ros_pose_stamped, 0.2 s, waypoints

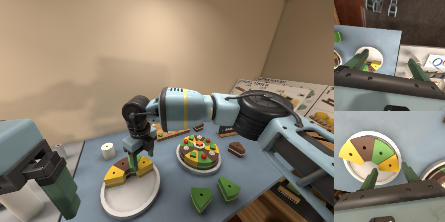R 541 -25 76, 0 1 -100, 62 -78 0, 67. L 341 134 244, 0 0 -100, 0 100 0, 110. Base. Head -16 25. Camera 229 -25 418, 87 -25 -42, -28 -96 0
right_pose: {position: {x: 0.5414, y: -0.0248, z: 0.0763}, orientation: {x: -0.944, y: -0.330, z: -0.003, w: 0.002}}
right_gripper: {position: 0.0668}
left_pose: {position: {x: 0.3405, y: 0.1337, z: 0.2439}, orientation: {x: 0.000, y: -1.000, z: 0.000, w: 0.000}}
left_gripper: {position: 0.1100}
base: {forward: 0.0000, left: 0.0000, turn_left: 0.000}
head: {pan: -0.282, tilt: 0.436}

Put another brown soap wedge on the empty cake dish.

right_pose: {position: {x: 0.5401, y: -0.0546, z: 0.1063}, orientation: {x: -0.933, y: -0.359, z: -0.003, w: 0.002}}
right_gripper: {position: 0.0708}
left_pose: {position: {x: 0.3403, y: 0.1335, z: 0.2440}, orientation: {x: 0.000, y: -1.000, z: 0.000, w: 0.000}}
head: {pan: -0.282, tilt: 0.435}
